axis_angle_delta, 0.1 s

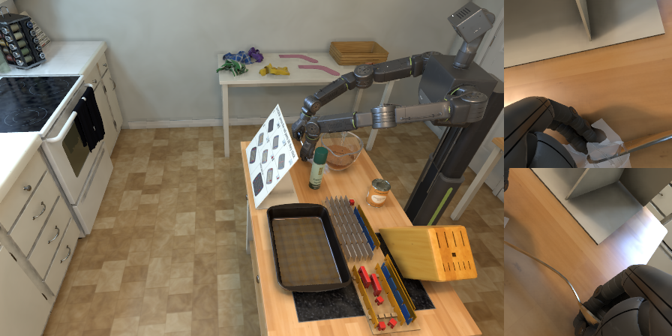R 654 -85 931, -24 -5 -97, 90 35 -25, 0, tips 15 41 100, 18 46 104, 5 37 100, -8 37 47, -18 36 43. L 612 56 939, -41 -48 -78, -59 -51 63, 44, tips 13 -11 104, 20 -67 105, 5 -67 105, -8 -34 56, -18 -33 50. Base. Camera 827 1337 1894, 4 -76 -64, -100 -8 3

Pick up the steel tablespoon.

right position: 0.4 -0.5 0.2; rotation: 0.66 0.04 -0.75 1.3; thumb: 0.4 2.8 -1.9; index: -0.2 -1.7 -0.8; middle: -0.1 -0.7 -0.4; ring: -0.1 -0.2 0.0; little: 0.0 -0.1 0.0
left position: -0.2 0.1 -0.6; rotation: 0.08 0.96 0.25 0.7; gripper: 5.8; thumb: 0.0 0.0 0.0; index: -0.1 0.1 0.0; middle: -0.1 -2.9 -0.1; ring: 0.0 0.0 0.0; little: 0.0 0.0 0.1
base: 0.0 0.0 0.0
